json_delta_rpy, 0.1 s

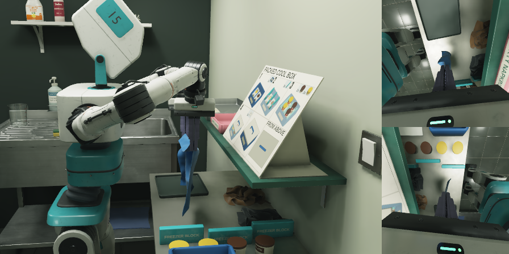R 392 -198 322, 2 17 -99, -99 10 0, 2. L 384 30 282, 1 -17 -98, 100 4 0, 3. Base. Camera 259 -1348 673, 10 97 -24, 99 -10 1

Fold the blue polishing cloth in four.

{"right": {"grip": 0.00}, "left": {"grip": 0.00}}
